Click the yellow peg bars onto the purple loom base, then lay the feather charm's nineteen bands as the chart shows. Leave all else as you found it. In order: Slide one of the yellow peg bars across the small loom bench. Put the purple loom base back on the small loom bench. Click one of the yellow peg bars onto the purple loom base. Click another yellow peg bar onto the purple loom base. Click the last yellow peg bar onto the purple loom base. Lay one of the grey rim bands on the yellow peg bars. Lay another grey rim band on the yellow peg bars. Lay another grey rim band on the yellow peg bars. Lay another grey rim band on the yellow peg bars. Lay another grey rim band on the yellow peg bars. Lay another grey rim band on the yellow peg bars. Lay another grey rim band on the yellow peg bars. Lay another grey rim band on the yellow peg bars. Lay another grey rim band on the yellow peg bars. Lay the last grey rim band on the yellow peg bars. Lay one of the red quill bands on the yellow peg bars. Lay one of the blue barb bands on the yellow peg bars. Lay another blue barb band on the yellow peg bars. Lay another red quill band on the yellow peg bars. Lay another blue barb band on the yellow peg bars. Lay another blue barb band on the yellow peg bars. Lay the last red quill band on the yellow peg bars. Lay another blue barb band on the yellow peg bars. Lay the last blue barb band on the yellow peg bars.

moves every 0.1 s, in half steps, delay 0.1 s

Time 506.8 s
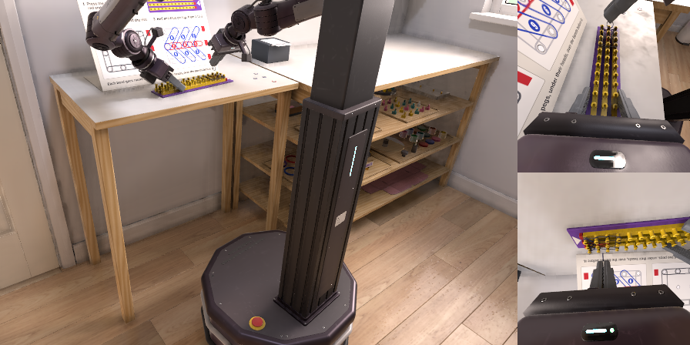C531 R470591573452574547429500429001e579524543 L445603547552568552571500429050e450517464

hold
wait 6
R501510502
R501520502
R498516501500502500500
hold
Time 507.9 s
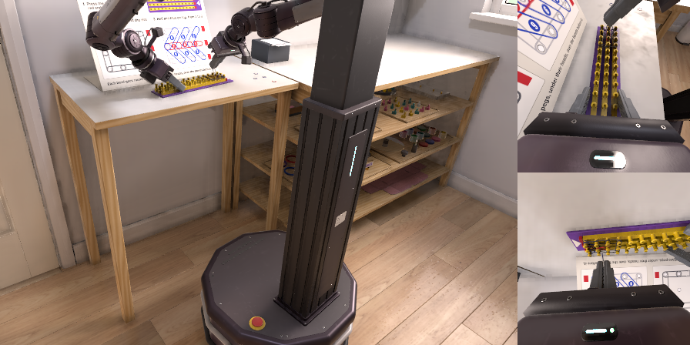C531 R470593573453574547429500429001e578524543 L445603547552568552571500429050e450517464

R499502498
R502504499
hold
R500502500
R497504499
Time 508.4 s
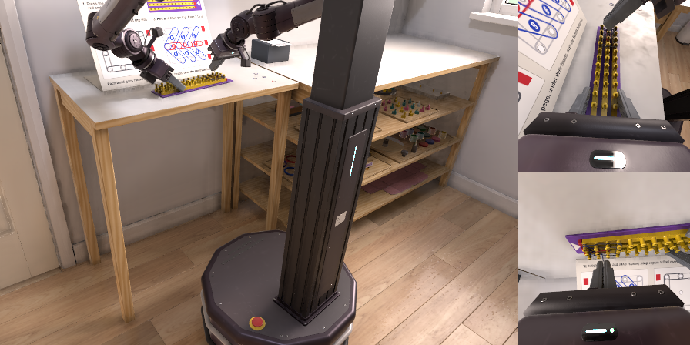C531 R470594573453574548429500430001e578524543 L445603547552568552571500429050e450517464

R496504498
R494502494
R492502491
R492504491
R492504491
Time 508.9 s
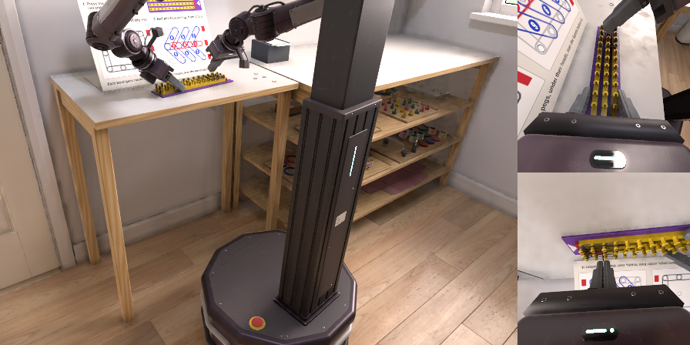C531 R468595572453574548429500430001e575524542 L445603547552568552571500429050e450517464

R493506493
R495508496
R496506500
R494504501
R499504498
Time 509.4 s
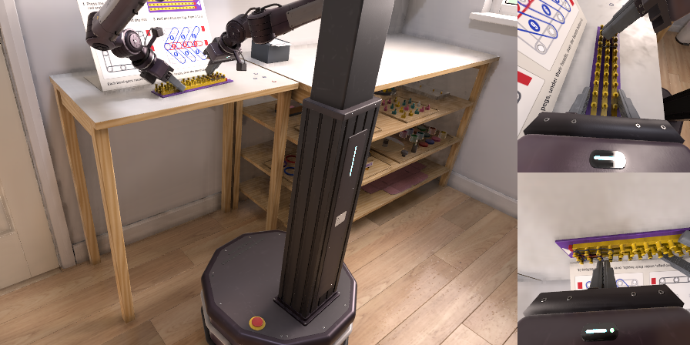C531 R466597571453574548429500430001e573525541 L445603547552568552571500429050e450517464

R504502495
R506500494
R504498495
R494500499
R486500504
